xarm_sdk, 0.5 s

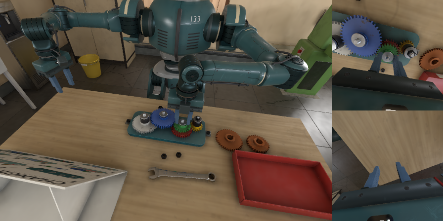R 365 -410 120, -1 0 -100, 97 -25 -1, 46. L 419 64 71, -1 0 -100, 0 100 0, 30. Base. Camera 822 56 502, -71 -10 -69, -16 99 3
right.set_servo_cartesian([365.3, -410.2, 120.3, -179.7, 0.1, 75.6])
right.set_gripper_position(355)
left.set_servo_cartesian([418.8, 64.2, 70.8, 179.9, -0.3, 179.7])
left.set_gripper_position(234)
base.move(0.0, 0.0, 0.0)

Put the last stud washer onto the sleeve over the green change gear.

right.set_servo_cartesian([365.2, -410.3, 120.7, -179.7, 0.1, 75.6])
left.set_servo_cartesian([418.8, 64.1, 70.8, 179.9, -0.3, 179.7])
left.set_gripper_position(328)
base.move(-0.2, 0.1, 0.0)
